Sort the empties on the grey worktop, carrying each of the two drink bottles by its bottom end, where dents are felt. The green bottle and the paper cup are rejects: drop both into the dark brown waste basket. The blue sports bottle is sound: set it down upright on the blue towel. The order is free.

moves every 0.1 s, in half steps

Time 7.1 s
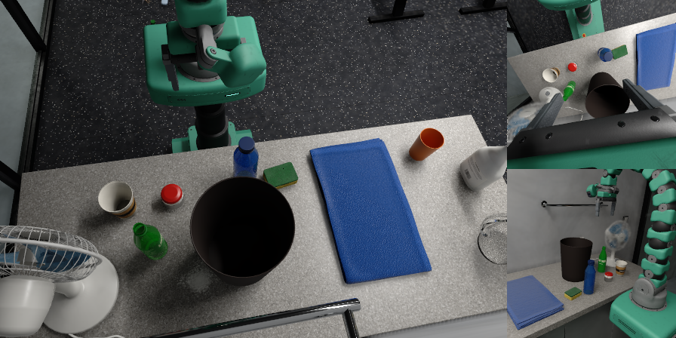C564 R482635359500600500598500517110e471570417

R500498500
R492498499497502500500
R479500496494508499500
R461500493490512498500
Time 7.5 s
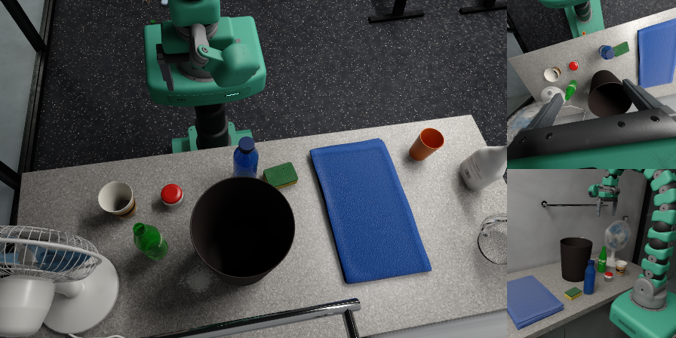C564 R479635358501600497599500513110e469570419

R444502488483516498500
R432502486476520499500
R430502487473522499500
R427502482470522501500
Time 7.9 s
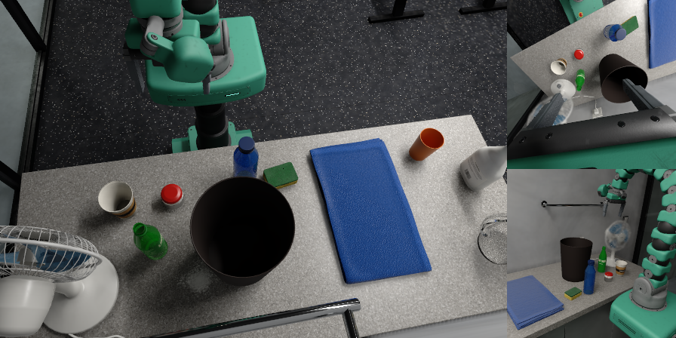C564 R464636355500598479600499498110e461570427

R427504482468522502500
R426500485468522505500
R423500485468520505500
R422500483469520507500
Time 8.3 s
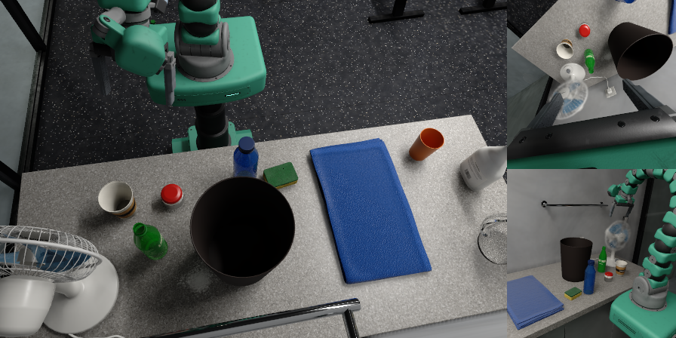C564 R448637351493591458598499482110e457572437

R419500486469522507500
R416502485471522508500
R412502486473522509500
R419502488479520509500
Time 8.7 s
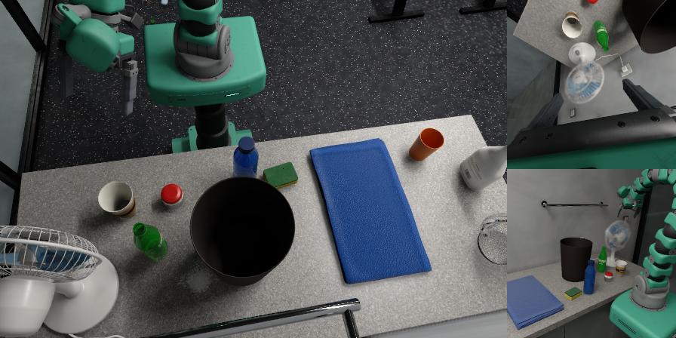C564 R430638348480580443594499467110e455575443

R428500491485518507500
R447500494489514506500
R468500498494508505500
R484498500495504504500
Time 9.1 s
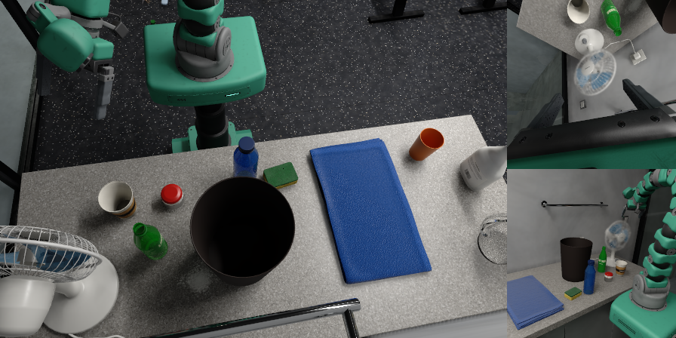C564 R420638347473575440591500459110e455576442

hold
hold
hold
hold
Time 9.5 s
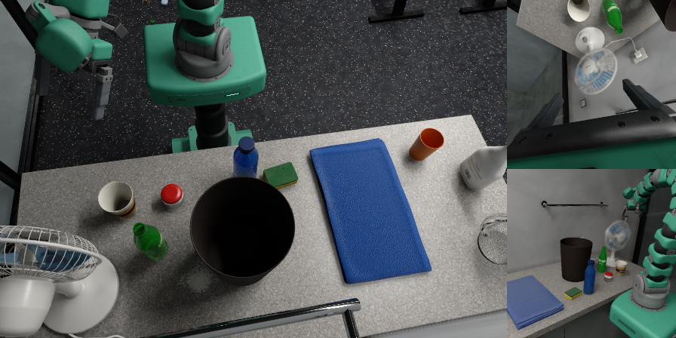C564 R419638347472575439591500458110e455576442

hold
hold
R498496501
hold
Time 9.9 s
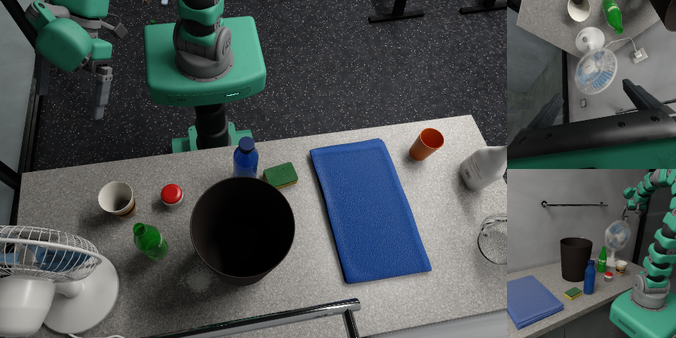C564 R419638347472575439591500458110e455576442

hold
hold
R500500500
R500504500e500508500
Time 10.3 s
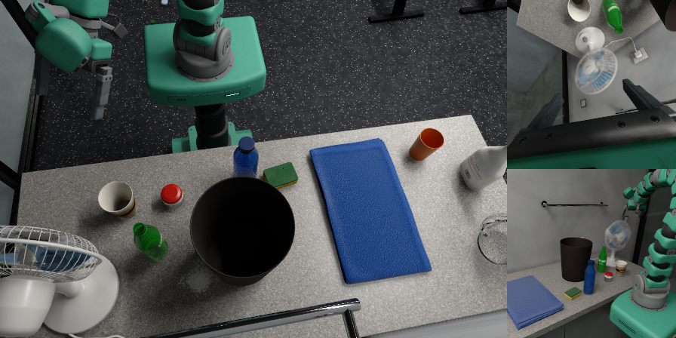C564 R419638347472575439591500458110e455576442

R500512500e500516500
R501520502e500522500
R501526502e500528500
R500532500e500536500
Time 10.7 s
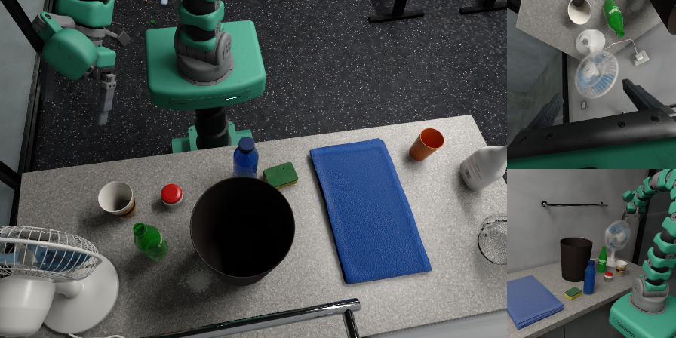C564 R419644347472575439591500458110e455581442

R500538500e500540500
R500544500e500542497
R500548500e500544497
R500544500e500544500
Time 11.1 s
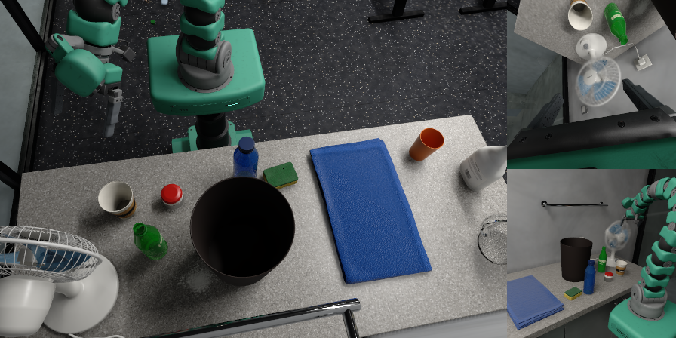C564 R419655347472575440591500458110e455590442

R498540501e500542500
R498538501e500540500
R500536500e500540500
R501534502e500540500
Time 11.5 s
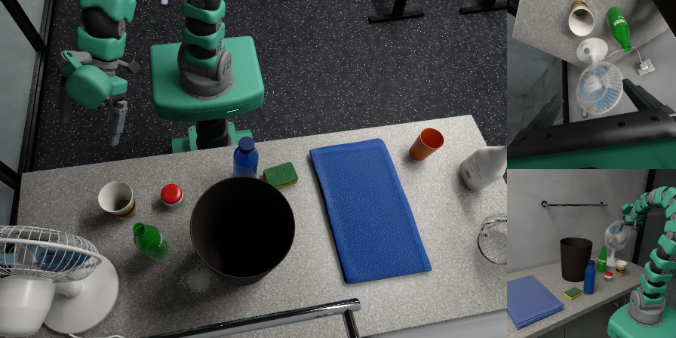C564 R419662347472575439591500458110e455599442

R501538502e500542500
R500542500e499542498
R500538500e499540498
R500538500e500540500
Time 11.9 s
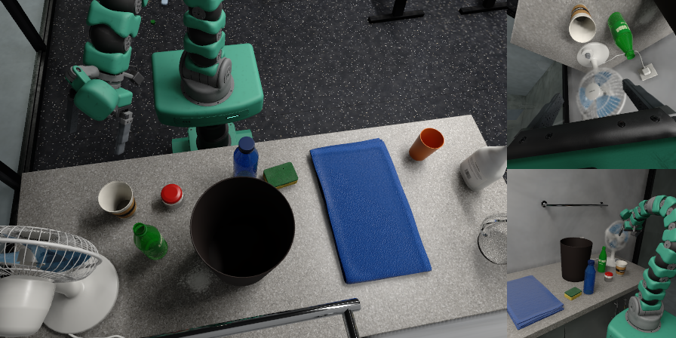C564 R419673347472575439591500458110e455609442

R500538500e502540499
R500538500e500540500
R498534501e500538500
R498536501e500538500
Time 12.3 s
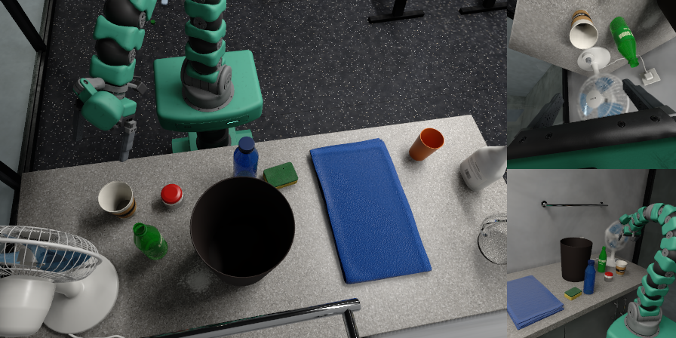C564 R419681347472575439591500458110e455617442

R500536500e500540500
R500536500e500540500
R501536502e500540500
R501538502e500540500
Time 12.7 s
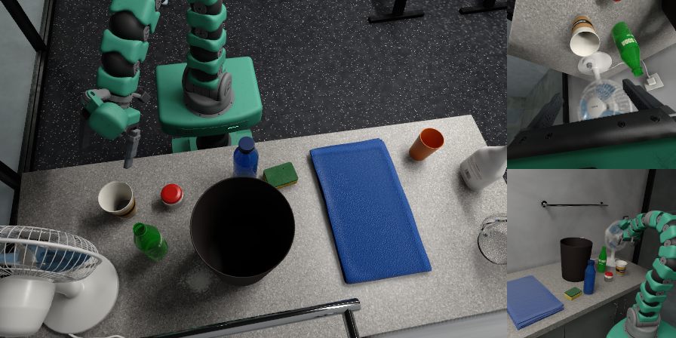C564 R419690347472575439591500458110e455626442

R500538500e500540500
R500536500e500538500
R500538500e500540500
R500540500e500542500
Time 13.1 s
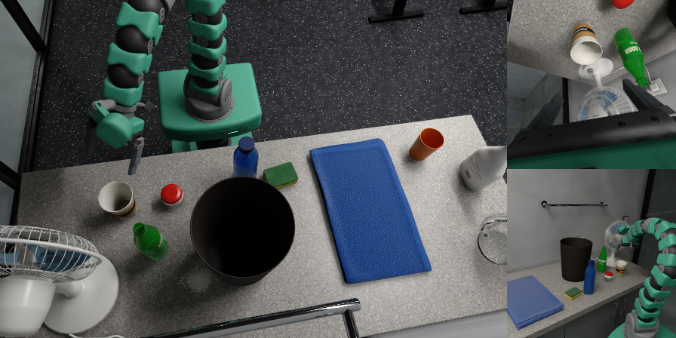C564 R419698347472575439591500458110e455635442

R500538500e500540500
R498534501e500538500
R498534501e500538500
R500538500e500540500
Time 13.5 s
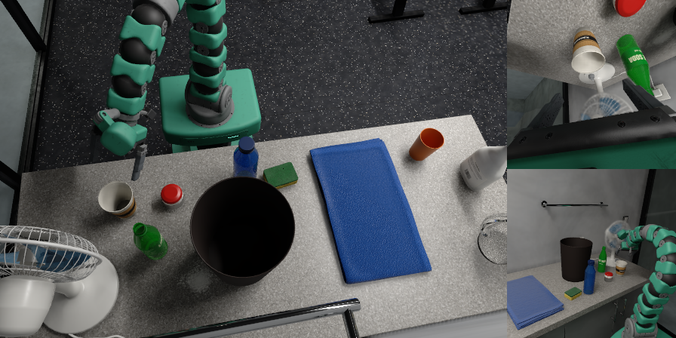C564 R419708347472575439591500458110e455643442

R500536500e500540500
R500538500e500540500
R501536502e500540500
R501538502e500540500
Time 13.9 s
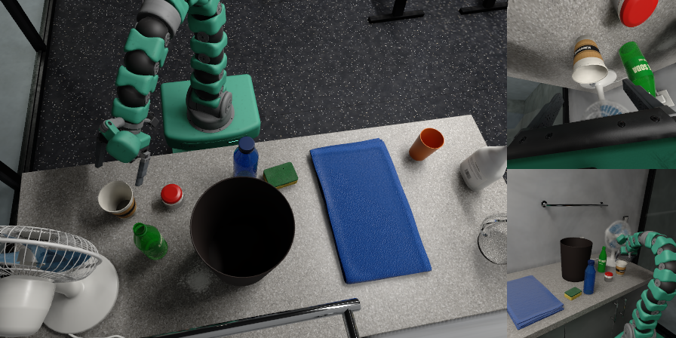C564 R419716347472575439591500458110e455652442

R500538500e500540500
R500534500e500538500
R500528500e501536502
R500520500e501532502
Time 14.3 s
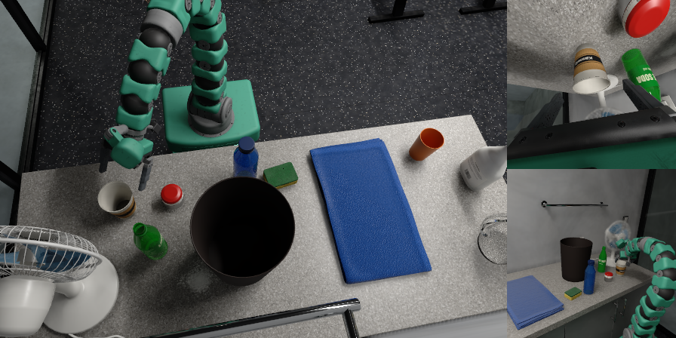C564 R419724347472575439591500458110e455661442

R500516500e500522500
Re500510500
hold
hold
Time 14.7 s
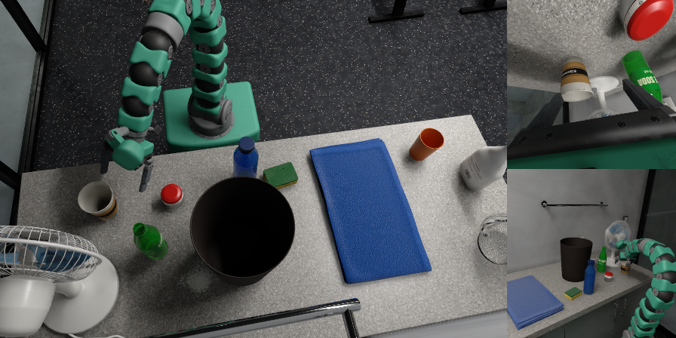C564 R419725347472575439591500458110e455664442

R488498502500504500500
R474496503500506500500
R460496501498508501500
R450500499498510501497
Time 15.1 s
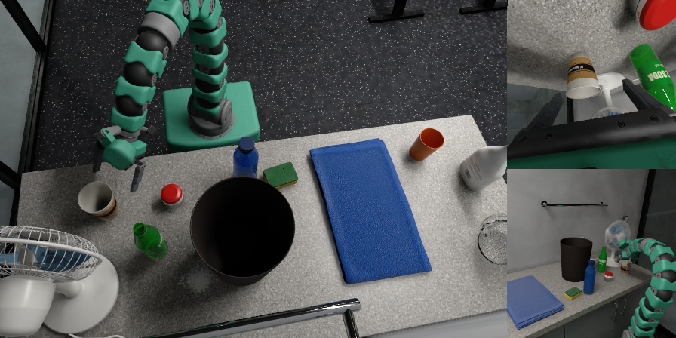C564 R413725347469574440589500454110e454663442

R453512489498510501500
R460526479498508501500
R466538468
R473544463500502500497
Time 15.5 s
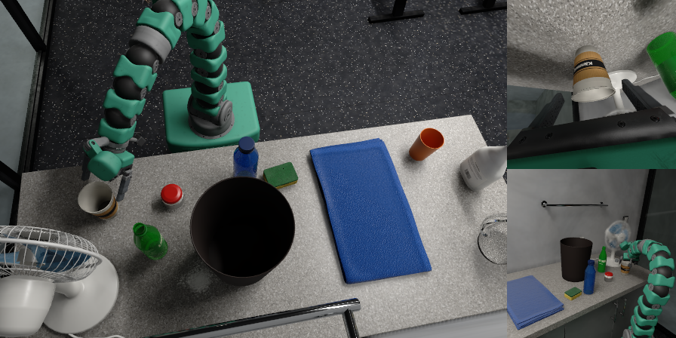C564 R404731341466574442586500450104e450665434

R480544465
R485538471498500501497
R488526479
R491520482498500501497
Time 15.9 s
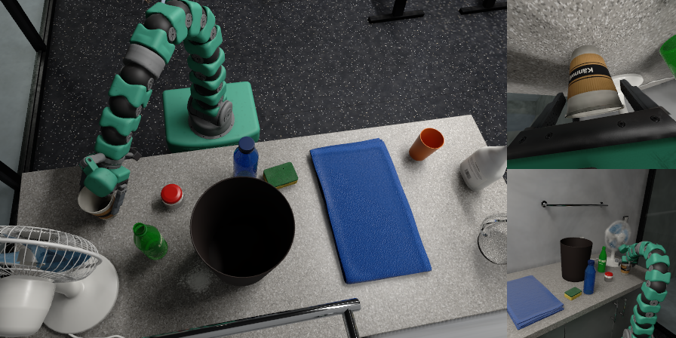C564 R401739335466573442586500449098e446668425

R493516485500500500500
R494514487500500500497
R497506493
R499500498500500500497
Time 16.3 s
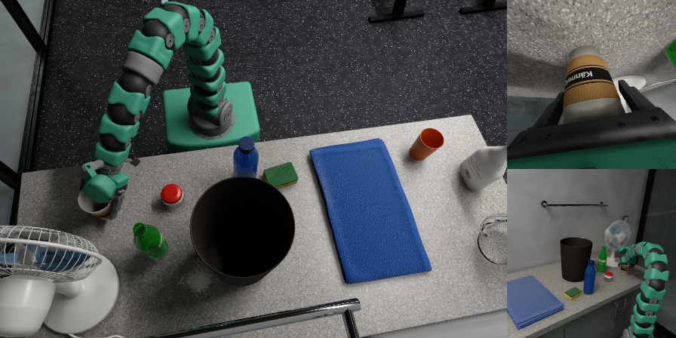C564 R399742333466574442586500449092e445670422

hold
R500498500500500500497
hold
R500498500500500500497
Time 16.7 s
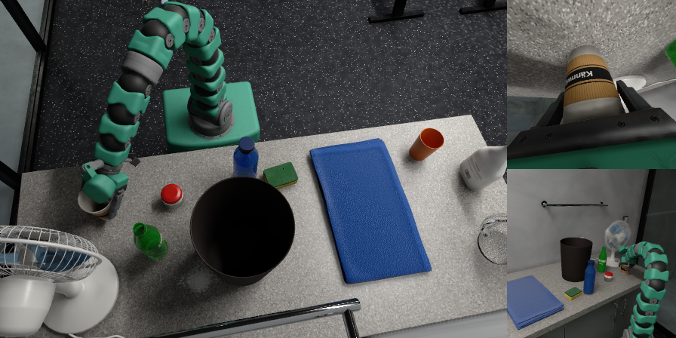C564 R399742333466574442586500449089e445670421

hold
R500498500500500500497
hold
hold
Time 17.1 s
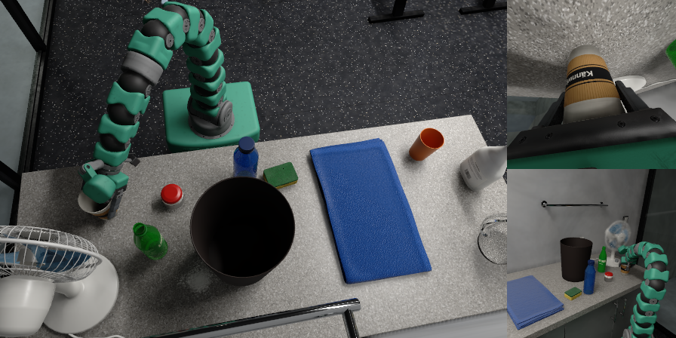C564 R399742333466574442586500449084e445670421

hold
R500498500499500498497
R500498500499500498496
R501498502500500500508
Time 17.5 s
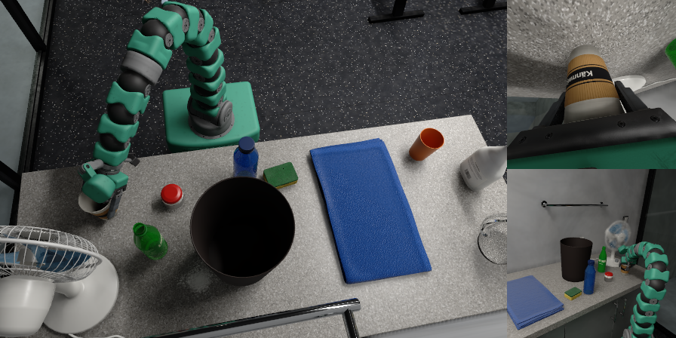C564 R399742333466574442586500449082e444670422

hold
R500498500500500500508
hold
hold
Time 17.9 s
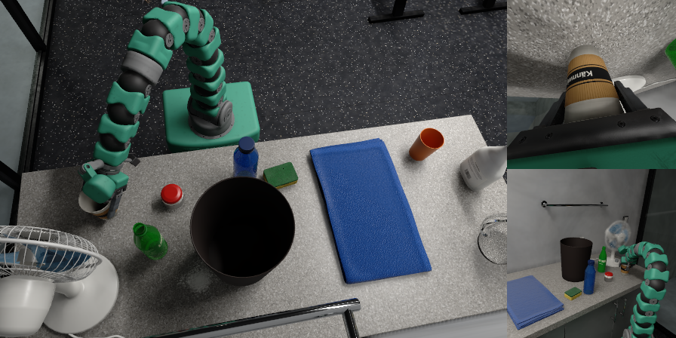C564 R399742333466574442586500449081e445670422

R498488501
R498474501
R501460502
R503448500500500500508
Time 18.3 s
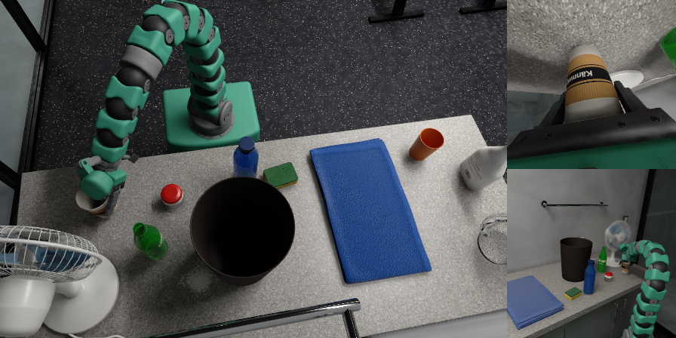C564 R400736333466574442586500449080e445668423

R502432499500498500500
R505420496
R513414494500498500500
R519410492498496501500
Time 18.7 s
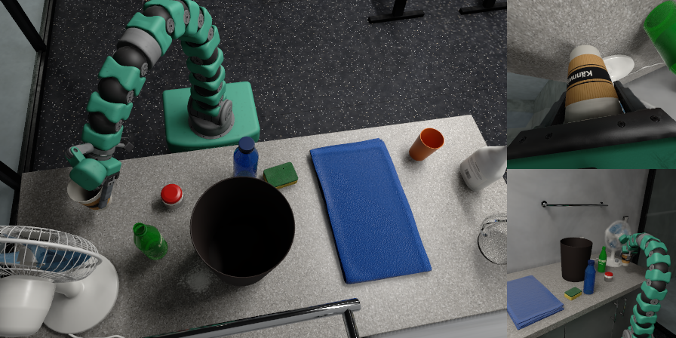C564 R402718332467574441587499451079e446663426

R522422492498494501500
R522436492500494500508
R518456493
R513466494498498501500
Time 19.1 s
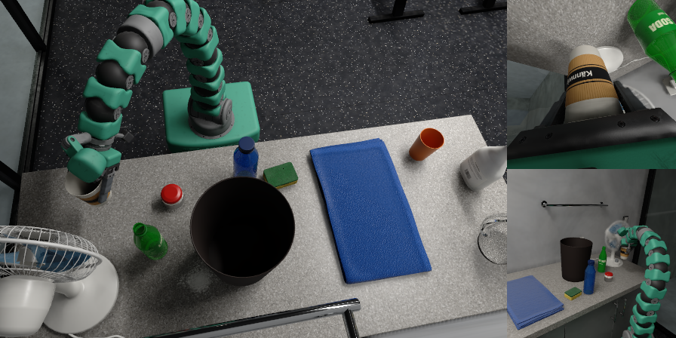C564 R406706331469574440589500454079e447659426

R509484498
hold
hold
hold
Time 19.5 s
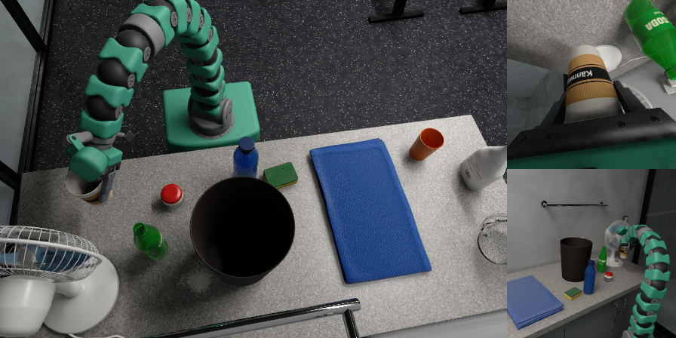C564 R407704330469573439589500454079e448659426

hold
hold
R510490500500498500500
R520480496500496500500
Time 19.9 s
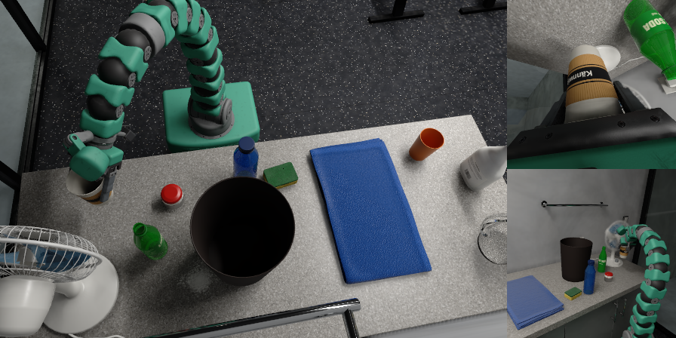C564 R408703330470573439589500455078e448659427

R532468495500492500500
R542458495498490501500
R555448492496488501500
R566442490496486501500
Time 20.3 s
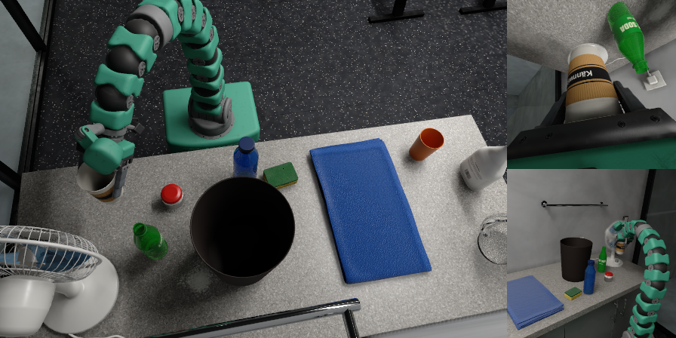C564 R419694329474572436593500462078e452657427

R574438489496484501500
R581432486494482502500
R583434485493482501500
R587436484493482501500
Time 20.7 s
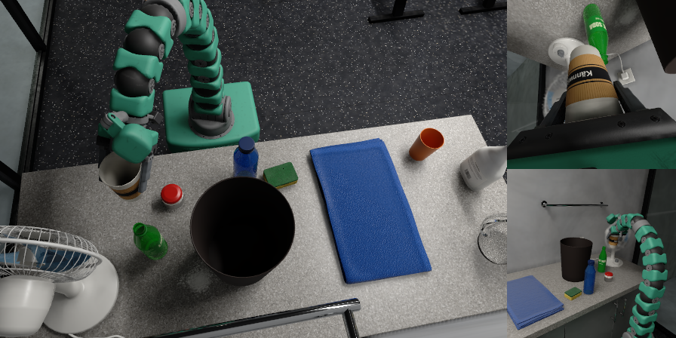C564 R434682326481570431596500473078e458654428

R587436484493480501500
R589442482493480501500
R590444478492480499500
R595450477493478501500
